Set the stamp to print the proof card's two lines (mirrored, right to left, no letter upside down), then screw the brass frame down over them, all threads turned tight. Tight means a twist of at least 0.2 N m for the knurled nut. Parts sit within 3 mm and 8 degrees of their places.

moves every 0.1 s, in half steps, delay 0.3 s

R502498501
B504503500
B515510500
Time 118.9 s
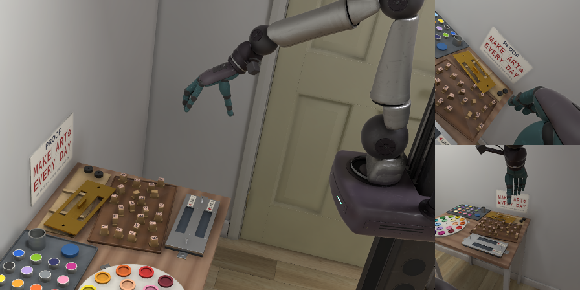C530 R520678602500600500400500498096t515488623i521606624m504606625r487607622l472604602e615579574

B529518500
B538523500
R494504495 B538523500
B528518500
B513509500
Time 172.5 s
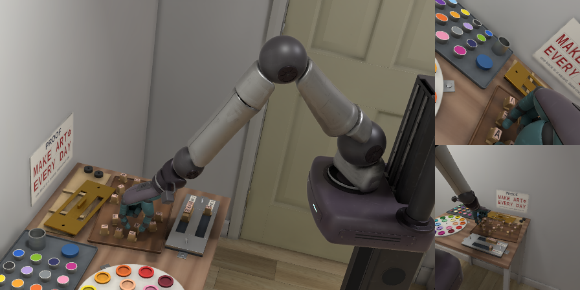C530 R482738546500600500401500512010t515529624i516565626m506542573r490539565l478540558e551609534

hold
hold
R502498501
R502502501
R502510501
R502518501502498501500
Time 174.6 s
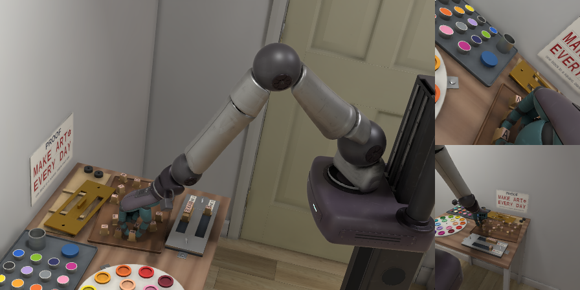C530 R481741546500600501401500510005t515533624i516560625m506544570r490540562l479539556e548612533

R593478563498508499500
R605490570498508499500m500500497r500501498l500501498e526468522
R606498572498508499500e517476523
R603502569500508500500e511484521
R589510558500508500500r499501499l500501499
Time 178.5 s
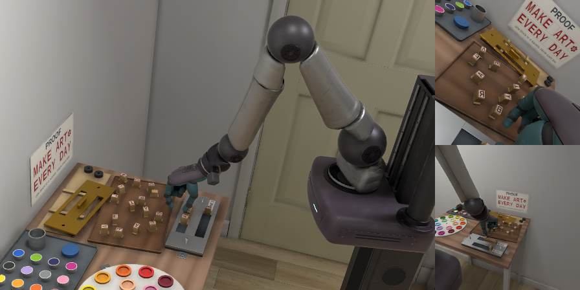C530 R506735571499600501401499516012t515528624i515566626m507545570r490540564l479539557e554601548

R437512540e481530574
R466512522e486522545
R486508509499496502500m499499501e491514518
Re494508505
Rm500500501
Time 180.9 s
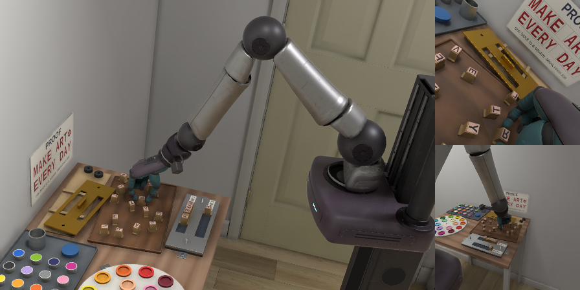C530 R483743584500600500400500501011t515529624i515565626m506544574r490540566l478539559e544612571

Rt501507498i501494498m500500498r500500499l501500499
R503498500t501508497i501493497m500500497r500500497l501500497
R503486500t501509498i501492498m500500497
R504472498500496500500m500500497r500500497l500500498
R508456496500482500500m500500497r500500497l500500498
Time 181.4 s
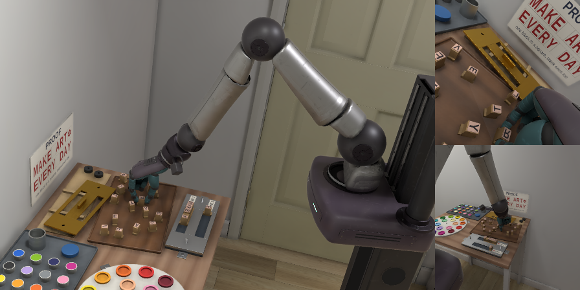C530 R483744584500600500400500501005t515532625i515561626m506544574r490540566l478539559e544612571

R514448491500464500500m500500497l500501498
R519454489500448500500m500500497r500500497l501501498e558474608
R523468487502436501500e540486579
R524482485502430501500m500500497r500501498l500501498e514496528
R530490478500416500500e492506494
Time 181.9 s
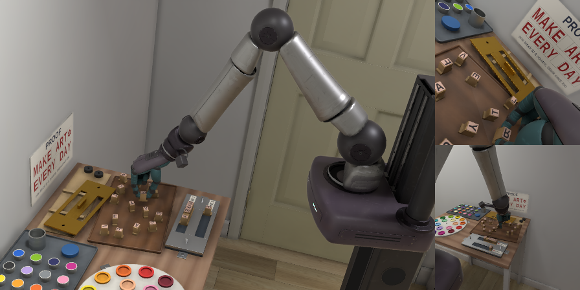C530 R484738583500600500400500493005t515533625i515560626m507544569r490540561l479540555e548608576

R539496472498398499500
R549500469500386497500m500500499r500501499
R550500471500378497500
R550500471500376497500
R549500469500376497500
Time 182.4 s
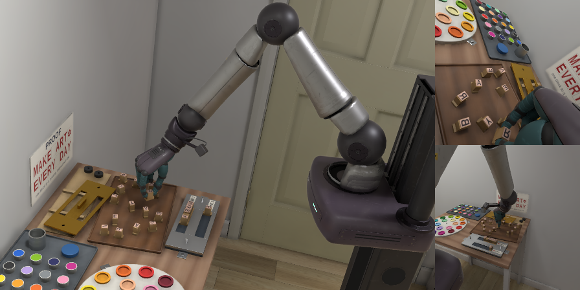C530 R488734579499600501417499444005t515533625i515560626m507544565r490541558l478541552e552607584

R548500471501376498500e466534482
R546500470500376500500e468532476
R544500468500376500500e466530456
R544500468498376499500e462528415
R543500467501376498500e462528378
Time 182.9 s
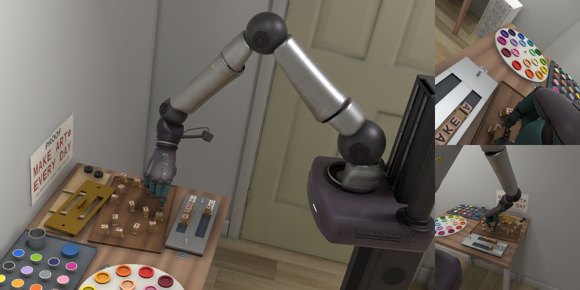C530 R498734573499600500489500401005t515533625i515560626m507544565r490542558l478541552e546612581

R544500466501376498500e470526351
R541500466501382498500e483526338
R539502469500390500500e496528338
R531512476500412500500e501532360
R523524483500436500500e502536393
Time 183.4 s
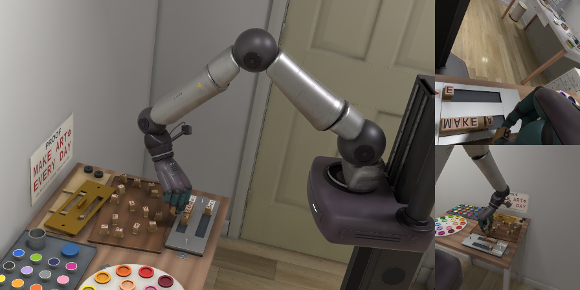C530 R507734566499600500574501433005t515533625i515560626m507544565r490542558l478541552e540617564

R514530491501462498500e496538429
R508530496e493534457
R503522500e493526477
hold
hold
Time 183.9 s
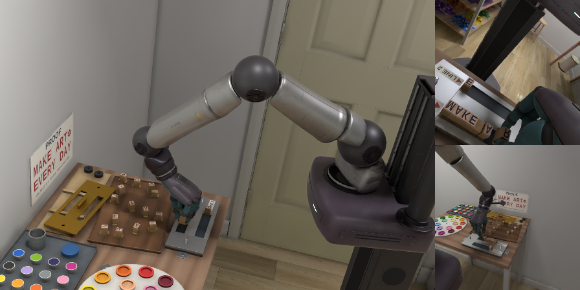C530 R512738562500600500598500479005t515533625i515560626m507544565r490542558l478541552e539623538

hold
hold
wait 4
R503500510498504499500
R505504516498506496500e490516503
R504508518498506496500e490522497
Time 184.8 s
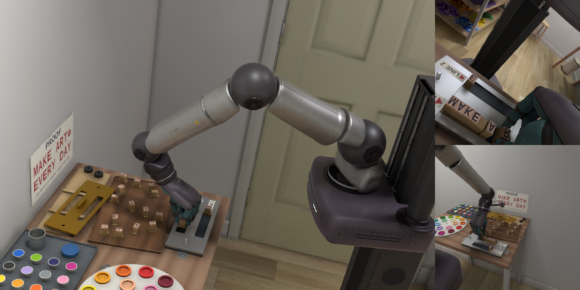C530 R512740562500600501598500480005t515533625i515560626m507544565r490542558l478541552e538626535

R503510512e491524488
R501508506500502500500e496518489
R502508504
R502506504
hold
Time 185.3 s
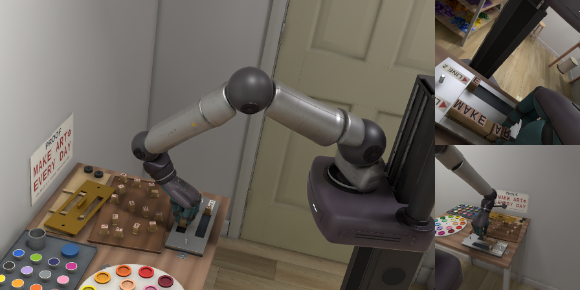C530 R513742564502600500597498477005t515533625i515560626m507544565r490542558l478541552e537629535

R502502501
hold
hold
R502500501t501504499i501496499
R502498501t500501500i500501500
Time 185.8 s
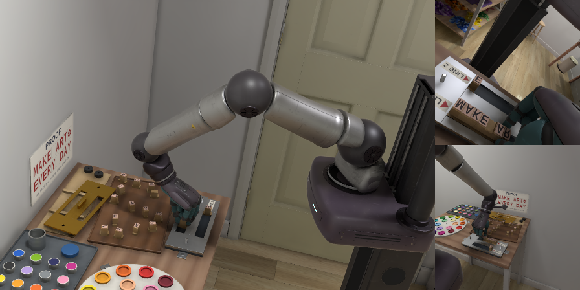C530 R513743565502600500597498477005t515533625i515560626m507544565r490542558l478541552e537630535

Rt500498500i500502500
R502494501t500496500i499504500
R502486501t500494499i499505499m500500502r500500502l500500502
R502474501t500496500m500501504r500498503l500500503
R498462503500502500500t500499500i500502500m500500504r500499506l500498505
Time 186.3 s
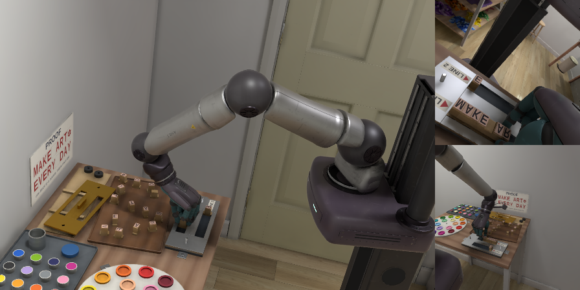C530 R513743565502600500597498477007t515531625i515562626m507544565r490542558l478541552e537630535

R491456506500508500500m499501504l500499503
R469462514500524500500i500499500m499498505r500501503
R445474523499544502500r500500502l500500502
R413488534499566502500m500499503r500500502
R390496542500582503500
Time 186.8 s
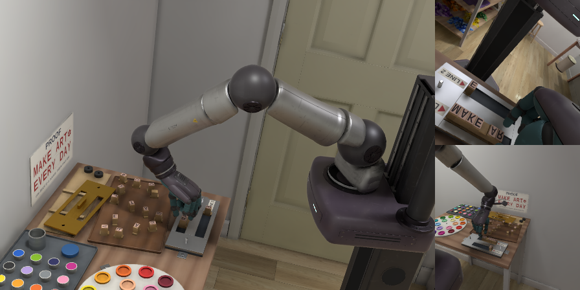C530 R512737565502600500597498475014t515527625i515567626m506545570r490540564l478540557e538627535

R376500546500592503500l501499501
R375502548500596503500
R389508543499586502500
R408514535499570502500m500500501
R437516523499548502500
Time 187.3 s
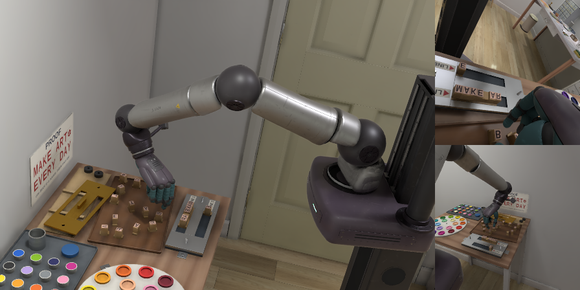C530 R492735572501600500573500431012t515527625i515566625m506543573r490541566l478539559e532634548

R466516512500528503500
R486510505
hold
hold
hold
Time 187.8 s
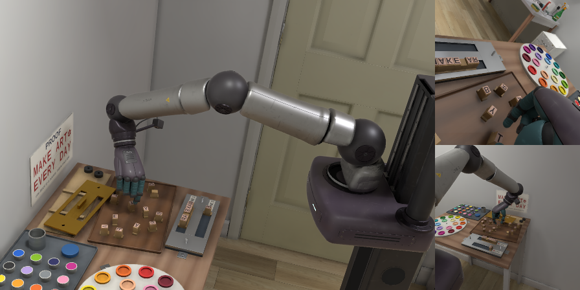C530 R477737578501600500540500408012t515527625i515566625m506543574r490541566l479539559e528644562

hold
R501510498
R502518497
R502526497
R501526498
R501520498
R502514501t500506500i500495500
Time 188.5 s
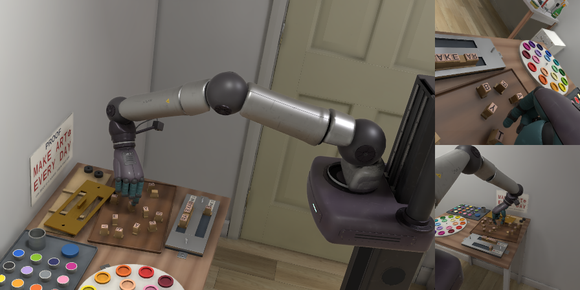C530 R477739577500600500539500408012t515527625i515566625m506543574r490541566l479539559e528645562

R503508500
R502506501t500506500i501495500
Rt500506500i501494500
Rt500504499i500496499
Rt501507497i501493497m500500497r500500498l500500498
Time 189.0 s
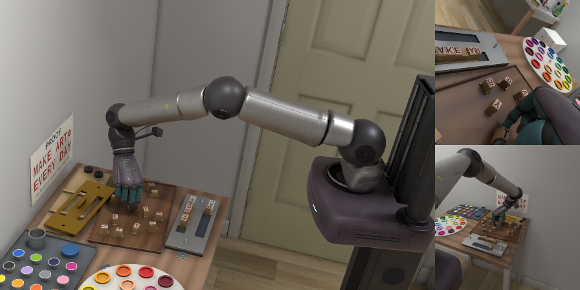C530 R476743577500600500539500408006t515532625i515563626m506543574r490541566l479539559e527648562

R503496500t501508497i501493497r500500497
R503484500500502500500t501510497i501491498m500500497l501500497
R506470499500506500500m500500497r500500497
R514454495500520500500t501509498m500500497r500500497l501501498
R524446491500538500500m500500497r500500497l500500498
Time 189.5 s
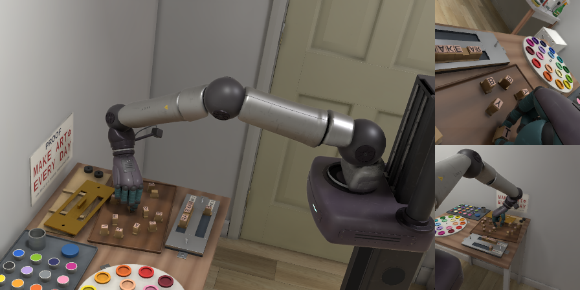C530 R476744577500600500539500408004t515533625i516561625m506543573r490541565l479539558e527648562

R539452482500566500500
R554468476500590500500m500500497r500501497l500501498e542390469
R565484471498610499500e550388465
R570492468498618499500
R573496468500622500500m500501498r499501499l500501499
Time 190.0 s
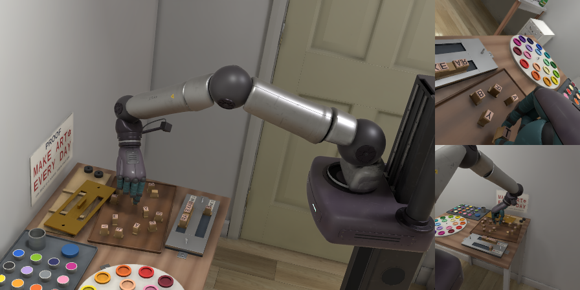C530 R479736576500600500522500402004t515534625i515561626m506543568r490540560l479539555e530637559

R574498469500624500500
R576498467500624500500
R577500468500624500500e568430441
R577500468500624500500e568444424
R578502471500622497500e567462403
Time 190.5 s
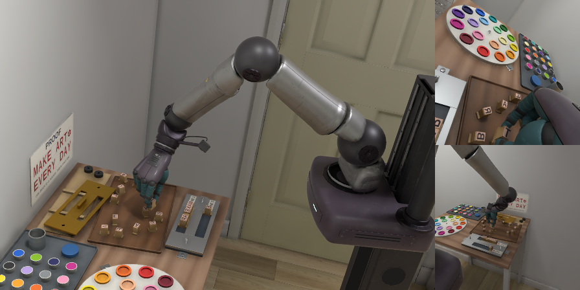C530 R492734569499600500444499417004t515534625i515561626m507544565r490542558l478541552e541615551

R571504476500612497500
R560508481501594498500
R541518486500566500500
R524528491502540501500
R510532497
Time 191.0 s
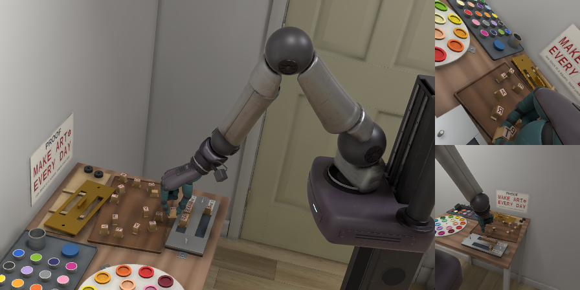C530 R506734562500600500401500488004t515534625i515561626m507545564r490542558l478541552e555604535

R504530501500508500500
R502518501500502500500
hold
R502502501
hold
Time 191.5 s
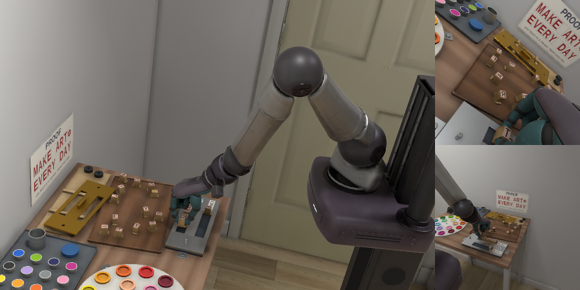C530 R512739560500600500402500519004t515534625i515561626m507545564r490542558l478541552e557610522

hold
R502502504502500504500
R505504506502500507500
R505508506
R505510504
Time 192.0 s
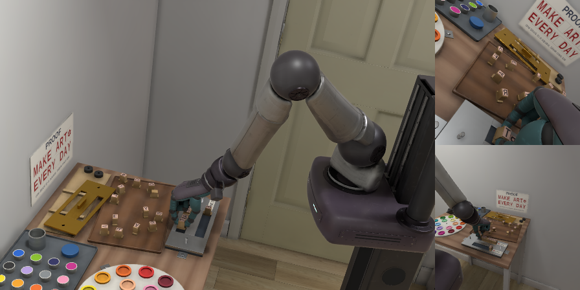C530 R512740560500600500402500519004t515534625i515561626m507545564r490542558l478541552e556611521

R502510504
R502508504
R502506504
hold
R502502501
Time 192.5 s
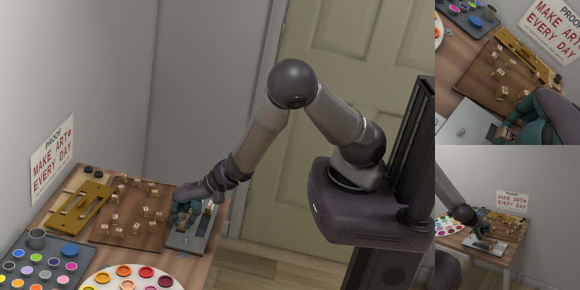C530 R512742561497600501402497519004t515534625i515561626m507545564r490542558l478541552e555614519

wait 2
Rt501504499i501495499
R502498501t501500500i500499500
Rt500498500i500502500
R503494502t500496500i500504500
R503486502t500494499i500506499m500500502r500500502l500500502
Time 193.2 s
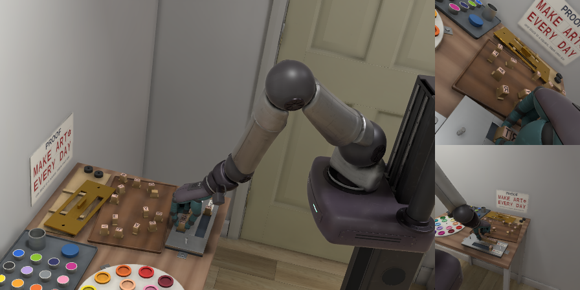C530 R512743561497600501402497519004t515534625i515561626m507545564r490542558l478541552e554615519

R502476504t500496499i500504499m500499505r500500503l500500503
R494464511t500498500i500501500m500500504r500499504l500498505
R483456522500502500500m500501504r500500504
R462462544500506500500m500501503r500500502l500500502e502466544
R441474563500510500500r500500502l501500502
